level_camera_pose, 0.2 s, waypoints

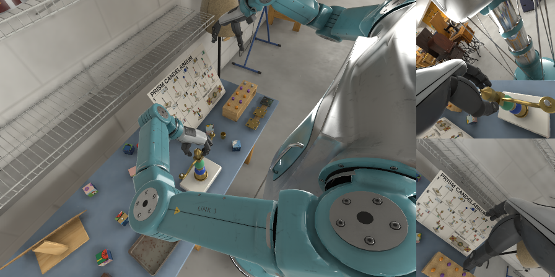R 61 458 740, 0 100 0, -85 0 52, 96, tips 15 -12 123, 21 106 124, 4 106 125. L -58 646 377, -1 100 0, -98 -1 -20, 35, tips 15 -22 124, 24 -71 125, 6 -73 125. Base. Camera 875, -2 83 56, 100 3 0
R515615435500600500415500552096t500500500i500500500m500500500 L486662344499600500402499480035t500500500i500500500m500500500 B500500500

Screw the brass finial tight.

L486661344500600500454500411035t500501500i500501500m500501500
